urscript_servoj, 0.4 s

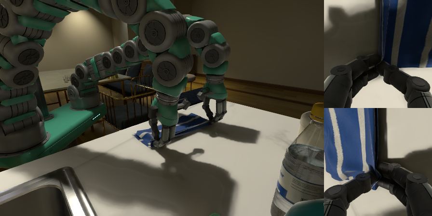R joints 14 13 -4 18 17 29 32, 594 -241 936, -22 22 -95, 67 -67 -31, 0, tips 0 -7 145, 12 5 147, -12 5 145. L joints -22 25 -2 -1 -7 37 -22, 771 -63 938, 5 12 -99, -71 70 5, 0, tips 0 6 146, 12 -4 148, -12 -5 148. Camera 693 -691 1211, -17 92 -35, 98 18 -2
servoj([0.2472, 0.2203, -0.0705, 0.3090, 0.2910, 0.5038, 0.5516]) # right
rq_move(255) # right
set_thumb([0.000, -0.007, 0.145]) # right
set_index([0.012, 0.005, 0.147]) # right
set_middle([-0.012, 0.005, 0.145]) # right
servoj([-0.3801, 0.4280, -0.0299, -0.0164, -0.1202, 0.6427, -0.3895]) # left
rq_move(255) # left
set_thumb([0.000, 0.006, 0.146]) # left
set_index([0.012, -0.004, 0.148]) # left
set_middle([-0.012, -0.005, 0.148]) # left

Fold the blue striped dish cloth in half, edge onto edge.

servoj([0.2478, 0.2140, -0.0752, 0.3155, 0.2860, 0.4923, 0.5495]) # right
rq_move(224) # right
set_thumb([0.000, -0.022, 0.145]) # right
set_index([0.012, 0.021, 0.146]) # right
set_middle([-0.012, 0.021, 0.146]) # right
servoj([-0.3800, 0.4320, -0.0278, -0.0222, -0.1140, 0.6429, -0.3913]) # left
rq_move(227) # left
set_thumb([0.000, 0.022, 0.145]) # left
set_index([0.012, -0.020, 0.146]) # left
set_middle([-0.012, -0.021, 0.146]) # left
